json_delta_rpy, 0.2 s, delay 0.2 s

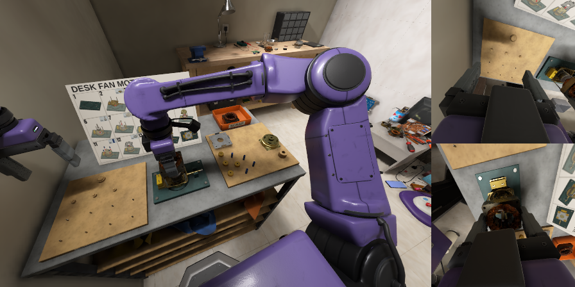R 425 -9 118, 0 0 -100, 100 -7 0, 73. L 479 269 177, 0 0 -100, 0 -100 0, 94. Base. Head -23 46. Camera 125 -31 477, 64 -27 -72, -39 -92 0

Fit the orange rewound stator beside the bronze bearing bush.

{"right": {"position": {"x": 0.0, "y": 0.0, "z": -0.6}, "grip": 0.67}}
